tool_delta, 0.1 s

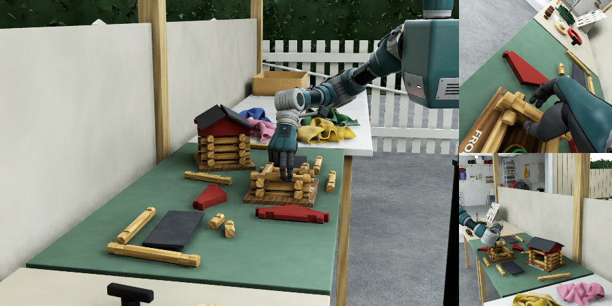R 164 444 1596, 0 100 0, -25 0 -97, 33, tips 15 23 125, 24 71 126, 7 70 126, -10 42 59, -22 40 54. Base. Camera 524, 0 23 97, 100 1 0

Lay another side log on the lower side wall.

R501492480500500498501t500499500i499500500m500501500r500499504l500500501
